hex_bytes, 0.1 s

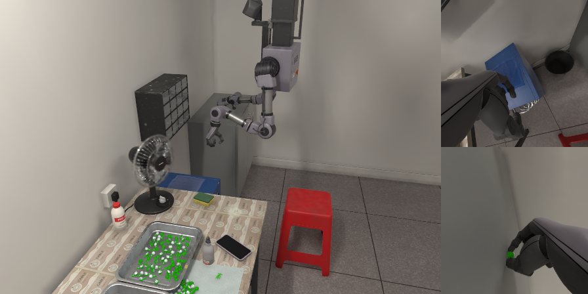R -19 978 2713, -19 75 64, -98 -18 -8, 4, tips 15 32 124, 21 57 126, 5 45 66, -12 42 58, -28 40 53. L -34 925 1878, 45 88 -11, 89 -46 0, 18, tips 16 -24 108, 23 -69 110, 5 -44 74, -11 -40 66, -27 -38 60. Base. Camera 1797, -1 45 90, 100 2 0

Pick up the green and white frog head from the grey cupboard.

8097FD80E7F67E6800FFF800800800800800800800800800800800800800800800800800800800800800D0B800800800800800800800800800800800800800800800800800800
